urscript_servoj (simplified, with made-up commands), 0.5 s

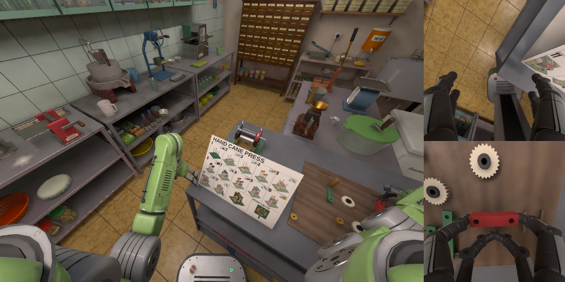R joints 66 41 31 28 43 -124 15, 319 -738 54, 0 0 -100, 79 -61 0, 74, tips 18 -45 146, 18 44 146, -18 4 146, -18 -5 146. L joints -8 -36 96 54 117 152 -146, 434 147 88, 0 0 -100, 0 -100 0, 126, tips 18 74 147, 18 -74 147, -18 -74 147, -18 74 147. Torso joints 670. Base. Camera 112 -3 698, 69 1 -72, 1 -100 0
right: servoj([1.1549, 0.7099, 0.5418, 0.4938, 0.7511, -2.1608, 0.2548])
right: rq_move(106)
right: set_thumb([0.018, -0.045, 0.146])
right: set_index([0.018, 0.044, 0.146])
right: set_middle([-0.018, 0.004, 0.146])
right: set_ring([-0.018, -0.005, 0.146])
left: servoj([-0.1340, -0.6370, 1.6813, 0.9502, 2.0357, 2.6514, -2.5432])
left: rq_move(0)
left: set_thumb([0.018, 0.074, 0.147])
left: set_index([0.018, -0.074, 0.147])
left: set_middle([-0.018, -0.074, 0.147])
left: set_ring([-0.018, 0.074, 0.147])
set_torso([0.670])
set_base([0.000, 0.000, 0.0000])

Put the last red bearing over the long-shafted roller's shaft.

right: servoj([0.9671, 0.4792, 0.8357, 0.6134, 0.9865, -2.5011, 0.1862])
right: rq_move(136)
right: set_thumb([0.018, -0.007, 0.137])
right: set_index([0.018, -0.010, 0.127])
right: set_middle([-0.018, -0.039, 0.110])
right: set_ring([-0.018, 0.037, 0.111])
left: servoj([-0.1349, -0.6362, 1.6706, 0.9590, 2.0386, 2.6478, -2.5392])
set_torso([0.672])
set_base([0.000, 0.000, 0.0004])
